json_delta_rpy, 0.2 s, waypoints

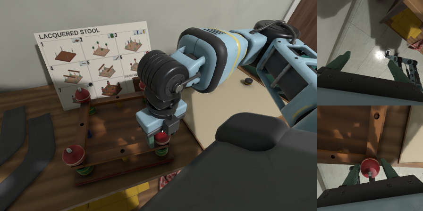R 352 -192 108, 0 -1 -100, -7 -100 1, 62. L 303 548 156, 0 0 -100, 0 -100 0, 110. Base. Head -39 47. Camera 191 -50 467, 53 -43 -73, -63 -78 0

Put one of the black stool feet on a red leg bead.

{"right": {"position": {"x": 0.0, "y": 0.0, "z": 5.6}, "rotation": {"roll": 0.0, "pitch": -0.1, "yaw": 0.0}}, "left": {"position": {"x": 0.0, "y": 0.2, "z": -0.2}}, "base": {"forward": -0.1, "left": -0.1, "turn_left": 0.0}, "head": {"pan": 0.1, "tilt": 0.0}}
